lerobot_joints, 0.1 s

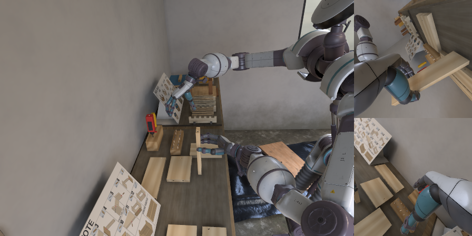R joints 79 51 -64 112 58 -71 36, 696 -152 1102, 0 0 -100, 92 39 0, 119, tips 21 -14 152, 30 130 154, 6 130 155. L joints 55 54 -86 127 -55 -40 16, 589 54 1015, 100 0 1, 0 100 0, 48, tips 21 -23 153, 29 -91 154, 6 -92 154. Torso joints 546. Base. Camera 535 980 1704, 15 -86 -49, -99 -12 -9
{"right_j1.pos": 78.5, "right_j2.pos": 50.6, "right_j3.pos": -64.5, "right_j4.pos": 111.8, "right_j5.pos": 58.0, "right_j6.pos": -70.9, "right_j7.pos": 35.6, "right_grip.pos": 100, "right_thumb_x.pos": 21.3, "right_thumb_y.pos": -13.6, "right_thumb_z.pos": 151.9, "right_index_x.pos": 29.9, "right_index_y.pos": 129.6, "right_index_z.pos": 153.6, "right_middle_x.pos": 5.8, "right_middle_y.pos": 130.3, "right_middle_z.pos": 154.5, "left_j1.pos": 55.5, "left_j2.pos": 54.5, "left_j3.pos": -86.1, "left_j4.pos": 127.3, "left_j5.pos": -55.3, "left_j6.pos": -39.9, "left_j7.pos": 16.0, "left_grip.pos": 41, "left_thumb_x.pos": 21.5, "left_thumb_y.pos": -22.9, "left_thumb_z.pos": 153.0, "left_index_x.pos": 29.1, "left_index_y.pos": -91.4, "left_index_z.pos": 154.2, "left_middle_x.pos": 6.2, "left_middle_y.pos": -91.9, "left_middle_z.pos": 153.8, "t1.pos": 546.2, "forward.pos": 0.0, "left.pos": 0.0, "turn_left.pos": 0.0}

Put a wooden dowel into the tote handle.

{"right_j1.pos": 78.5, "right_j2.pos": 50.6, "right_j3.pos": -64.5, "right_j4.pos": 111.8, "right_j5.pos": 58.0, "right_j6.pos": -70.9, "right_j7.pos": 35.6, "right_grip.pos": 100, "right_thumb_x.pos": 21.2, "right_thumb_y.pos": -13.5, "right_thumb_z.pos": 151.9, "right_index_x.pos": 30.0, "right_index_y.pos": 129.5, "right_index_z.pos": 153.6, "right_middle_x.pos": 5.7, "right_middle_y.pos": 130.2, "right_middle_z.pos": 154.5, "left_j1.pos": 55.3, "left_j2.pos": 54.4, "left_j3.pos": -86.1, "left_j4.pos": 127.1, "left_j5.pos": -55.6, "left_j6.pos": -39.9, "left_j7.pos": 16.2, "left_grip.pos": 28, "left_thumb_x.pos": 25.3, "left_thumb_y.pos": -64.1, "left_thumb_z.pos": 140.1, "left_index_x.pos": 29.0, "left_index_y.pos": -63.2, "left_index_z.pos": 146.2, "left_middle_x.pos": 6.6, "left_middle_y.pos": -77.8, "left_middle_z.pos": 149.8, "t1.pos": 546.2, "forward.pos": -0.2, "left.pos": -0.2, "turn_left.pos": 0.0}
